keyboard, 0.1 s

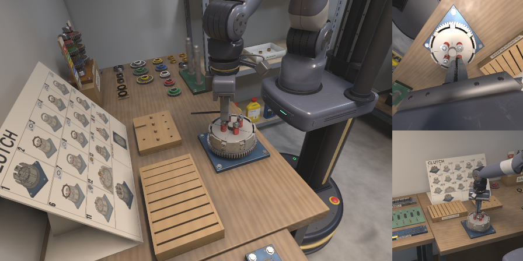R 46 344 487, -1 100 0, -15 -1 -99, 4. Base. Camera 1344, -5 63 78, 100 8 0

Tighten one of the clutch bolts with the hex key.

> e7 x4
